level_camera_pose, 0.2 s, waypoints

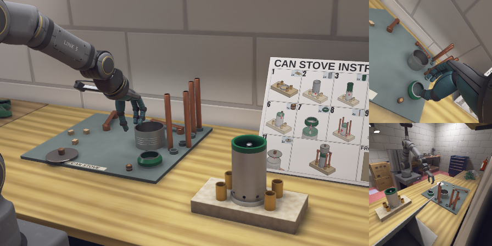R -159 439 1144, 2 100 3, 55 -3 83, 32, tips 13 17 104, 18 62 106, 4 62 106. Base. Camera 573, -2 36 93, 100 5 0
R460610536502600503555497583032t500500500i500500500m500500500 B500500500

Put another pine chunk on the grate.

R446614548501600502548497588032i500501500m500499500
